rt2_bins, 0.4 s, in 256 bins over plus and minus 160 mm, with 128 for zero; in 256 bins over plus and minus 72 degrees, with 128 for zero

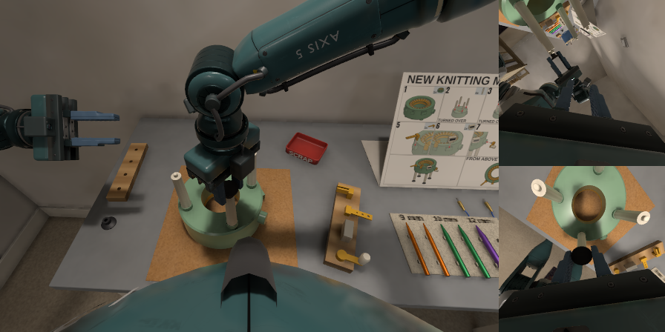R 356 35 203, 1 0 -100, 77 -64 1, 35. L 437 244 274, -1 -100 0, 72 0 70, 30. Base. Head 0 49. Camera 106 0 553, 66 0 -75, 0 -100 0

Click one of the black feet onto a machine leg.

0 128 128 122 128 128 128 195 128 128 128 128 128 128 184 128 128 128 128 128
